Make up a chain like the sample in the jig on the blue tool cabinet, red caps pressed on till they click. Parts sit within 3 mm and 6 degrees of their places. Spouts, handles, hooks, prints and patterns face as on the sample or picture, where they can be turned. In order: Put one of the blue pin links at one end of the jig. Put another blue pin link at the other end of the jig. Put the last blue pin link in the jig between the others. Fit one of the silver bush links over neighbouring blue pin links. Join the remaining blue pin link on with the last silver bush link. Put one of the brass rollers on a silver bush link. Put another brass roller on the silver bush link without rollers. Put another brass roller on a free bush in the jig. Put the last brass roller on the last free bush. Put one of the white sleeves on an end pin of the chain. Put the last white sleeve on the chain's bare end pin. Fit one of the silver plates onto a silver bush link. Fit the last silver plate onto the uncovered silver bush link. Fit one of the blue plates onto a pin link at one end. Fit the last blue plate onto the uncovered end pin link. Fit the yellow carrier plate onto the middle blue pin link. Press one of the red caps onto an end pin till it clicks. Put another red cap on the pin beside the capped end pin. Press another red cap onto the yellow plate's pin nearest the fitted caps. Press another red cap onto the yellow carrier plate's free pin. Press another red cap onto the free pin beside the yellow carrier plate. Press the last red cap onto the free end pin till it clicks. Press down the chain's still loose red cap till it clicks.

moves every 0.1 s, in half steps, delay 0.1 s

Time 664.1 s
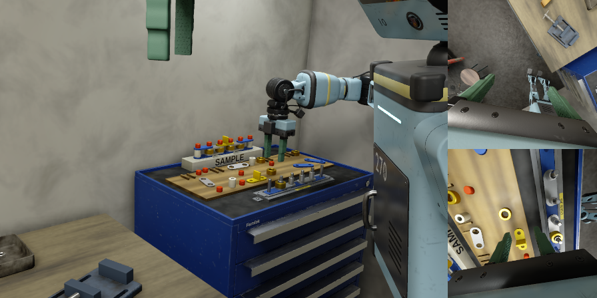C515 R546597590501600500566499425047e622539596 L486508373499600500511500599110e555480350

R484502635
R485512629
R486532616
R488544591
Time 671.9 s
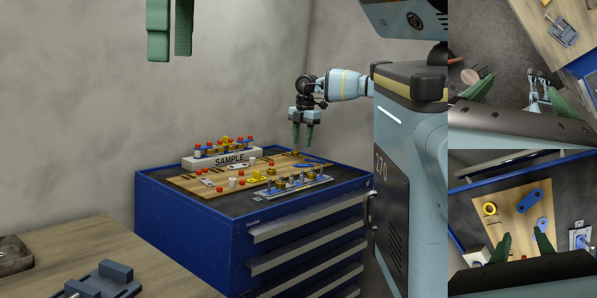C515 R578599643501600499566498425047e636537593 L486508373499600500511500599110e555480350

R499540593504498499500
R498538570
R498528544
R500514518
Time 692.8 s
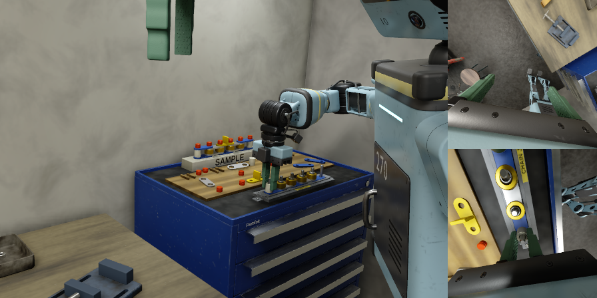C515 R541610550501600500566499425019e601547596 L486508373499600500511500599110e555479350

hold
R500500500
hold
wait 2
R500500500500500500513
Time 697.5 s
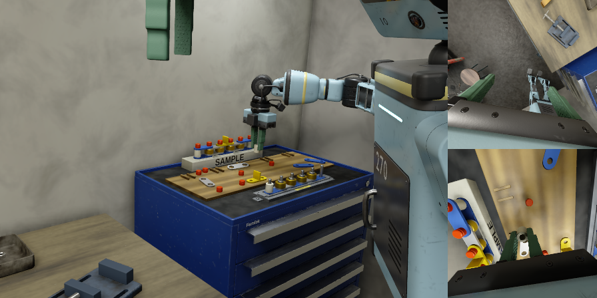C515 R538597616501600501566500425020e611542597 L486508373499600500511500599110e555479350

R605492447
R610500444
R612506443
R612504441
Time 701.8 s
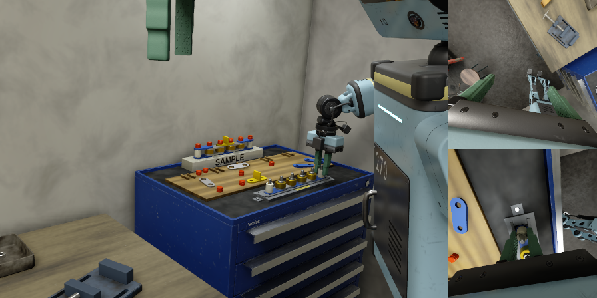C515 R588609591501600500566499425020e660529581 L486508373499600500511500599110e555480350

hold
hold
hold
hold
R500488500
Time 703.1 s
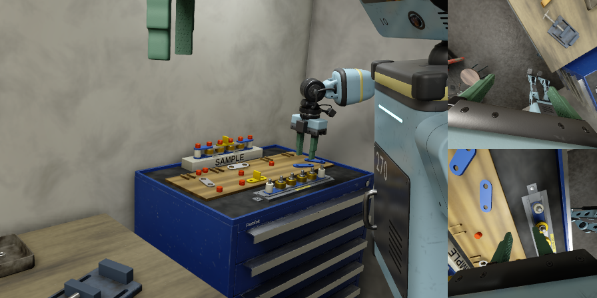C515 R567597596502600504561502421042e643532591 L486508374499600500511500599110e555480350

R379498528512518499500
R379500528512520499500
R382506530510518498500
R382520530510514498500
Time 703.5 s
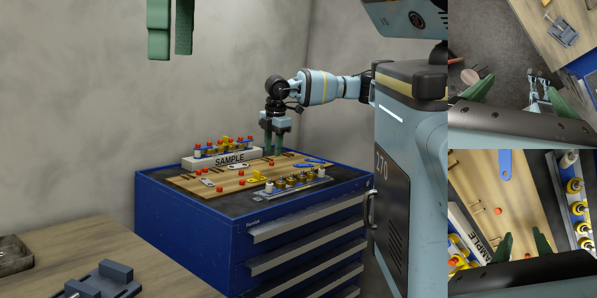C515 R541597602505599511550507413042e616540597 L486508373499600500511500599110e555479350

R386538529508512500500
R410542521506508501500
R442534516504504499500
R471518509
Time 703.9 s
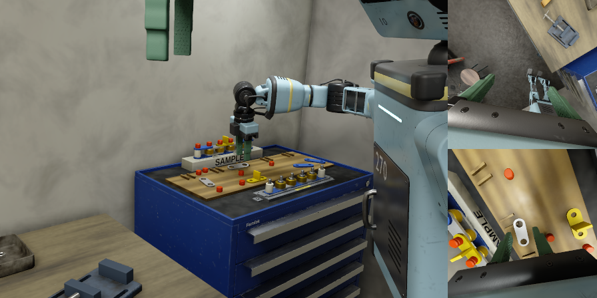C515 R523605606507599514544510411042e598547596 L486508374499600500511500599110e555479350

R493506504502500501500
R500502502
hold
hold
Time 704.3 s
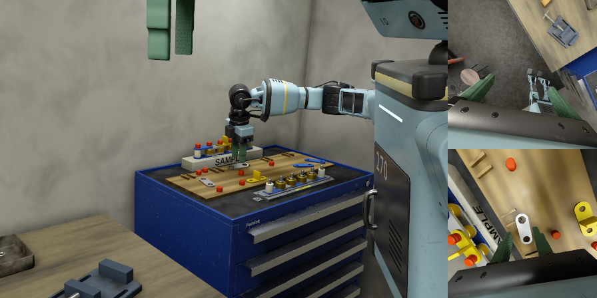C515 R521606607506599515544511411042e594548595 L486508373499600500511500599110e555479350

R500508500
R500518500
R500524500500502500500
R500524500
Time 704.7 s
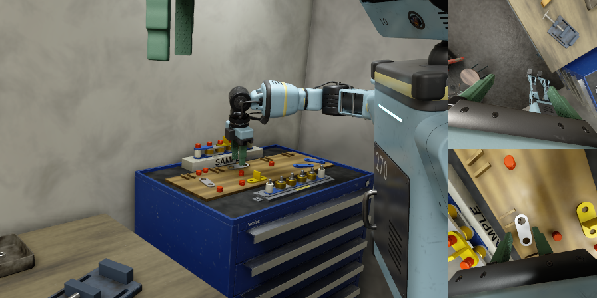C515 R521609607506599516543511411042e594549595 L486508373499600500511500599110e555479350

R500520500
R500512500500500500460
R500504498500500500460
R500502500500500500466
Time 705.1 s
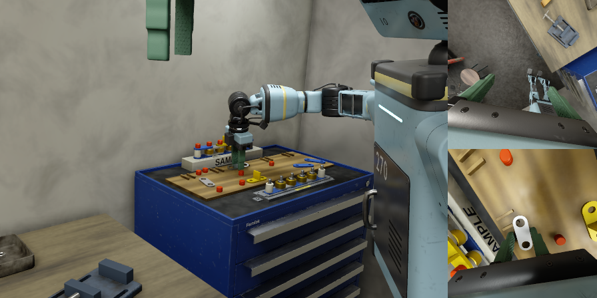C515 R521612607507599515543511410028e594550594 L486508373499600500511500599110e555479350

R500500500
hold
R501484498
R505464495
R519442475499496502500
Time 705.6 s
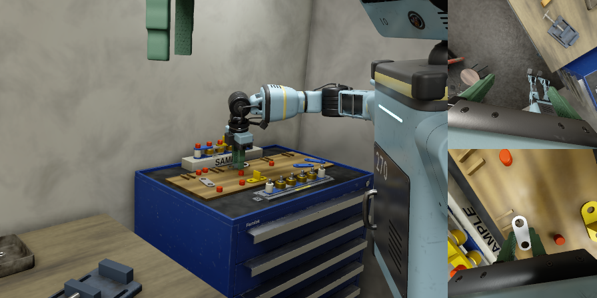C515 R521611607507599515543511410027e594550595 L486508374499600500511500599110e555480350

R538428450496492501500
R558444425492488502500
R571472408490484502500
R577494398488480501500
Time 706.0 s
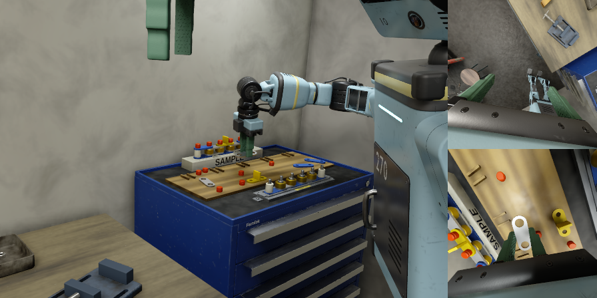C515 R528598597504599513548510413027e603545596 L486508373499600500511500599110e555479350

R578500394485478499500
R578504396485478499500
R577504400488482501500
R561510420492488500500
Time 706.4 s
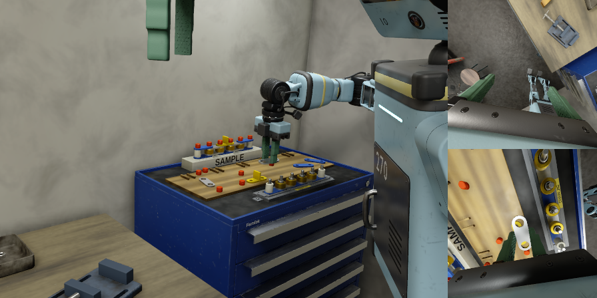C515 R545598575501600505561503421027e617540597 L486508373499600500511500599110e555480350

R541518445494492499500
R520516471
hold
R501502498
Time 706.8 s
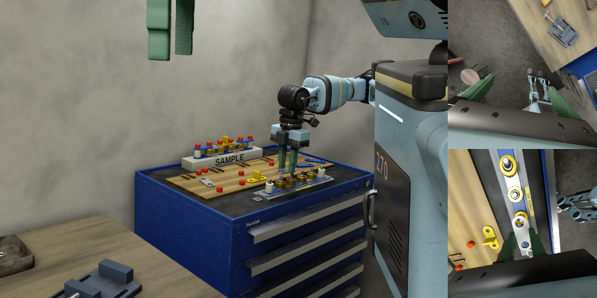C515 R554600562501600501566500425027e623537596 L486508373499600500511500599110e555480350

hold
hold
R500502502501500498500
R500504502501500496500
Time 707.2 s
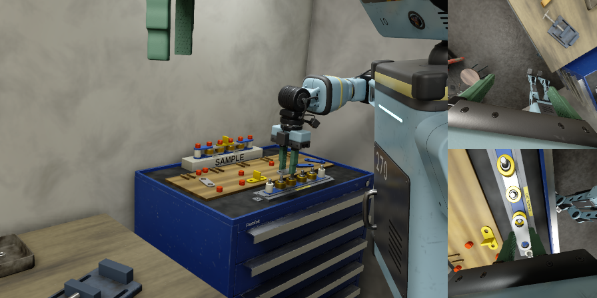C515 R554600562501600501566500425027e623537596 L486508373499600500511500599110e555479350

R500506500501500498500
R500508500
R500510500
R500510500
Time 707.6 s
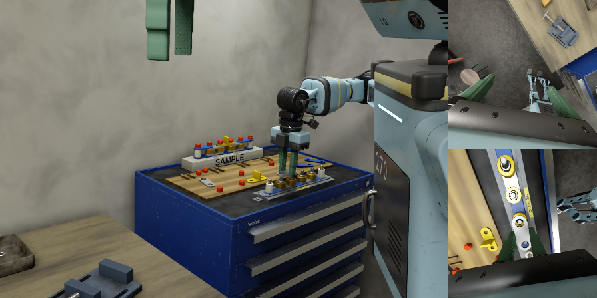C515 R555602562503600502566499425027e622538596 L486508373499600500511500599110e555479350

R500512500
R500512500
R500510500
R500510500
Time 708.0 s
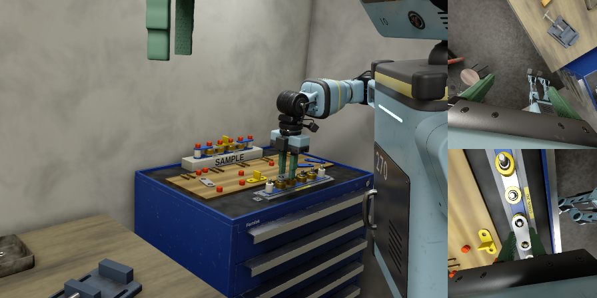C515 R555604562503600502566500425027e621538596 L486508373499600500511500599110e555479350

R500512500
R500510500
R500506500
hold
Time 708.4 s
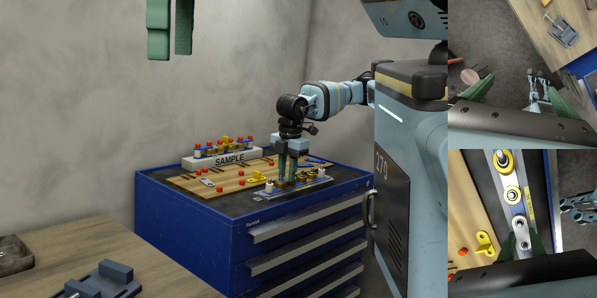C515 R555606562503600502566500425027e621539596 L486508373499600500511500599110e555479350

hold
R500500500
hold
hold
hold
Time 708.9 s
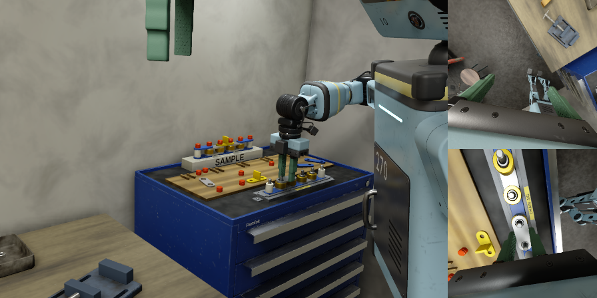C515 R555606562503600502566499425027e621539596 L486508373499600500511500599110e555480350

R500500500500500500513
hold
hold
hold
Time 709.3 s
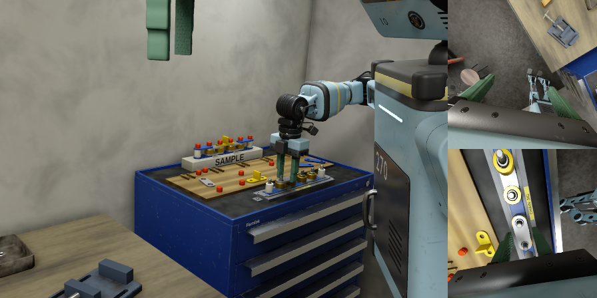C515 R555606562503600502566499425040e621539596 L486508373499600500511500599110e555479350

R500496500
R500482500
R496466501500498500500
R486458501500490500500
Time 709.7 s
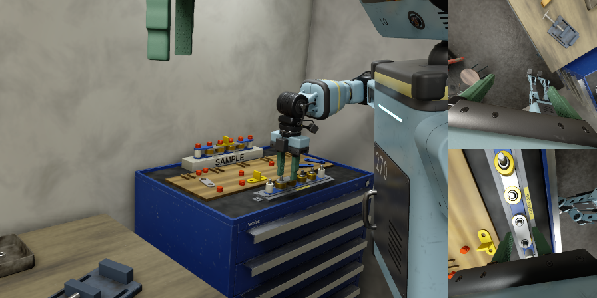C515 R555604562503600502566500425040e621538596 L486508373499600500511500599110e555479350

R466462502500478500500
R431478504500456500500
R401492507500438500500
R382498507498428500500
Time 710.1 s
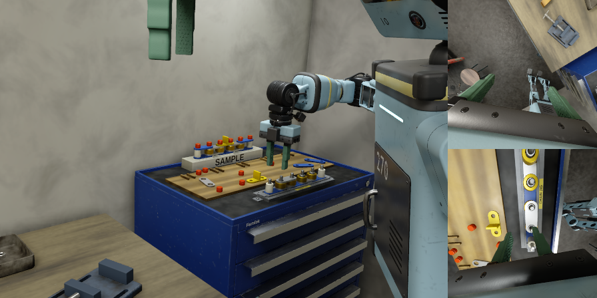C515 R541597563502600502586499448040e609543597 L486508373499600500511500599110e555479350

R379500508499424502500
R377504508499422502500e394528477
R379512508500422500500
R381530507500424502500
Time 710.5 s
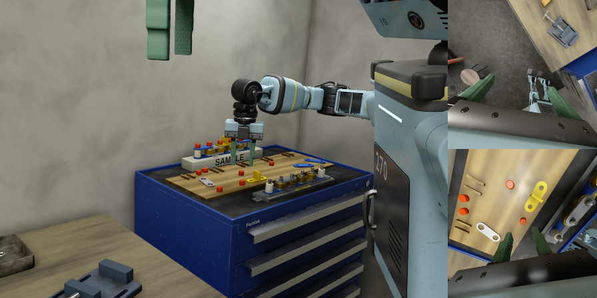C515 R514598565502600501600498503040e585550592 L486508373499600500511500599110e555480350

R389546507500430502500
R417544507500446502500
R448532506500466502500
R476516503500484502500
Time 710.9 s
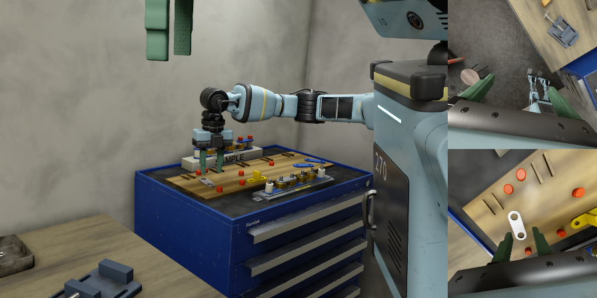C515 R497606565502600500591498541040e572555585 L486508373499600500511500599110e555480350

R494506501
hold
hold
R500510500
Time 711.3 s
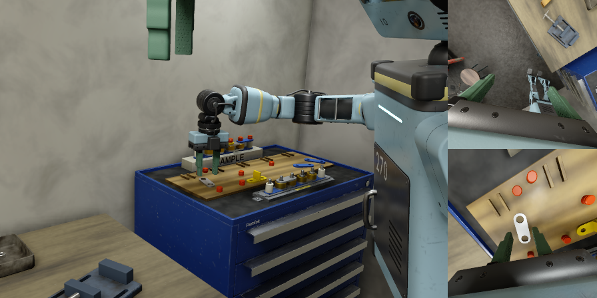C515 R495608566501600500589499545040e570555584 L486508373499600500511500599110e555480350

R502520500
R502526500
R500524500
R500518500
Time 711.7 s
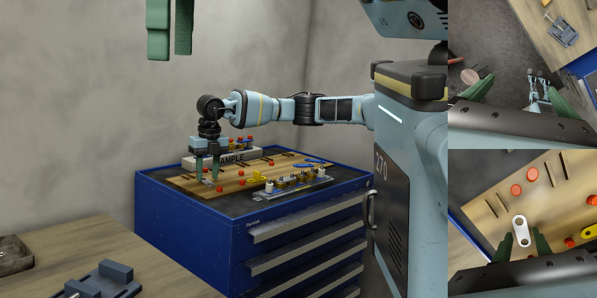C515 R495612566501600500590499544040e570557584 L486508373499600500511500599110e555480350

R500510500500500500460
hold
hold
hold
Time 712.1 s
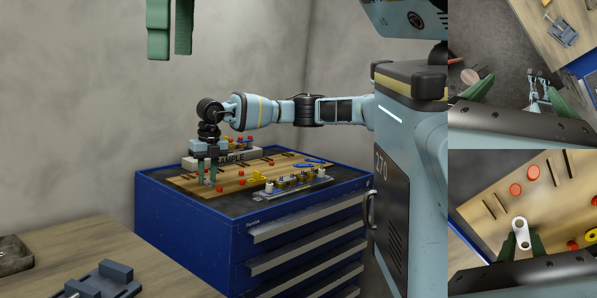C515 R496614566501600500590499544027e570558584 L486508373499600500511500599110e555480350

R500498500
R500482500
R504460501500502500500
R528436504500512500500
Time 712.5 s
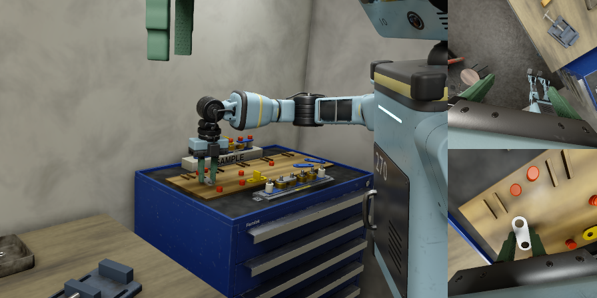C515 R496610566501600500590499544027e570556584 L486508373499600500511500599110e555480350

R555424508500522498500
R588442515500538500500
R613472517500552500500
R624494520500560498500
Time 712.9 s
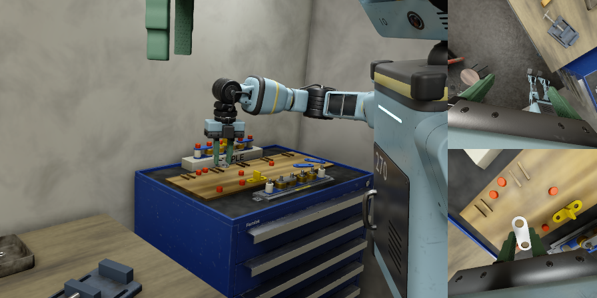C515 R513598568500600501598499518027e586551592 L486508373499600500511500599110e555480350

R626498520500562498500
R625502518498564499500
R625502518498566499500
R628502520500566498500
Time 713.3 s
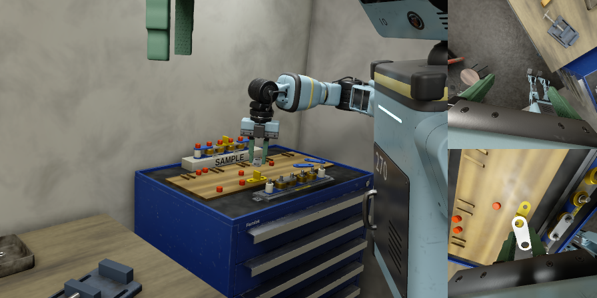C515 R536598572501600500597499477027e606545597 L486508373499600500511500599110e555480350

R626502520500564500500e634440483
R621502519500560500500
R613502519500552498500
R588510515500538498500
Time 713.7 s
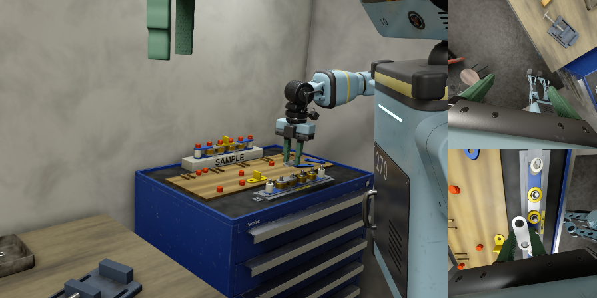C515 R563598577501600501577500436027e634532594 L486508373499600500511500599110e555479350

R555516508500524500500
R526512504500512500500
hold
hold
